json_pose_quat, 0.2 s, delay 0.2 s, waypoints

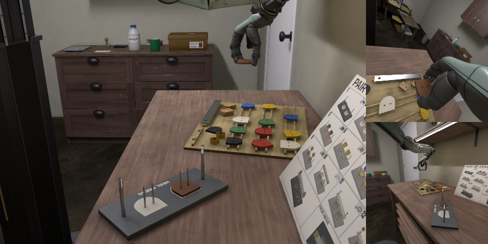R 600 317 217, 1 0 -100, -76 65 0, 55, tips 20 18 149, 31 92 150, 8 93 149, -14 51 68. Base. Camera 737 -924 452, -27 90 -35, 96 28 -2
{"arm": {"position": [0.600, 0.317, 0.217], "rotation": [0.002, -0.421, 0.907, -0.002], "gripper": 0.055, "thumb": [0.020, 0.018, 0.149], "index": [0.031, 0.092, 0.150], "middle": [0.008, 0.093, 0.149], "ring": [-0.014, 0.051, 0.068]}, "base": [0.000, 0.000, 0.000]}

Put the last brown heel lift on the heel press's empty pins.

{"arm": {"position": [0.595, 0.294, 0.219], "rotation": [0.002, -0.357, 0.934, -0.002], "gripper": 0.042, "thumb": [0.020, 0.028, 0.148], "index": [0.031, 0.088, 0.150], "middle": [0.008, 0.087, 0.149], "ring": [-0.014, 0.050, 0.068]}, "base": [0.000, 0.000, 0.001]}
